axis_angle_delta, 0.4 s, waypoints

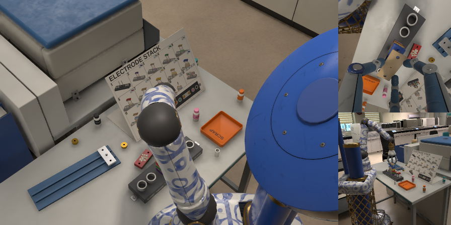R 124 -308 1016, -1 1 -100, 66 -76 -1, 45, tips 0 -33 147, 25 16 146, -25 15 146. Base. Camera 173 466 2111, -5 -64 -77, -100 8 0

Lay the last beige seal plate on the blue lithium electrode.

position: 0.4 0.3 -0.4; rotation: -0.71 0.70 0.03 0.6; gripper: 3.0; thumb: 0.0 0.6 -0.2; index: -0.1 -0.5 -0.1; middle: 0.2 -0.4 -0.1
base: 0.0 0.0 0.0
